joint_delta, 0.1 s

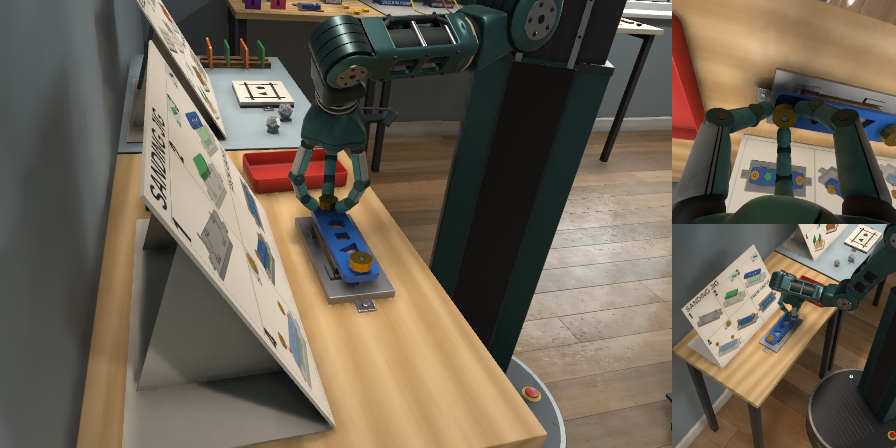R joints 50 14 74 -36 -106 -66, 253 -307 54, 0 0 -100, 98 19 0, 31, tips 0 -24 152, 20 12 152, -21 12 152. Torso joints 838. Base. Camera 949 -176 432, -85 -14 -51, -21 97 9

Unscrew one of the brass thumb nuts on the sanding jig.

R500500499500502494496t500501500i500500500m501500500
